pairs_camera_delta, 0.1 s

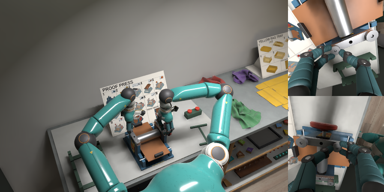R 109 182 1396, 1 77 63, 62 49 -61, 14, tips 0 -15 144, 12 17 146, -12 15 146. L -77 179 1400, 0 78 62, -1 62 -78, 12, tips 0 15 145, 12 -18 146, -12 -9 145. Base. Camera 1177, 0 -78 -63

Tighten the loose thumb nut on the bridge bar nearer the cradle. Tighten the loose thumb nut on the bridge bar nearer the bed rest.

R: position x=+0 y=-1 z=-1 rotation rx=+0.1 ry=-3.4 rz=-2.2 grip=-14 thumb thumb_x=+0 thumb_y=+3 thumb_z=-1 index index_x=+0 index_y=-2 index_z=-1 middle middle_x=+0 middle_y=-2 middle_z=-1 | L: position x=+6 y=-2 z=-1 rotation rx=+0.2 ry=-12.7 rz=-10.8 grip=-10 thumb thumb_x=+0 thumb_y=-2 thumb_z=-1 index index_x=+0 index_y=+3 index_z=-1 middle middle_x=+0 middle_y=+0 middle_z=+0 | base forward=+0 left=+0 turn_left=+0.0
